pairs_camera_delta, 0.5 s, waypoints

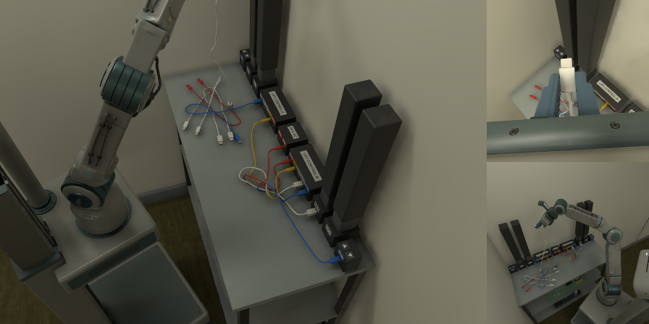R -57 -506 1165, 27 -10 96, 93 31 -22, 17. Base. Camera 1168, 0 -62 -78

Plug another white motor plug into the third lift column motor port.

position x=+50 y=+101 z=-147 rotation rx=-5.5 ry=+8.5 rz=+15.6 grip=-16 | base forward=+0 left=+0 turn_left=+0.0
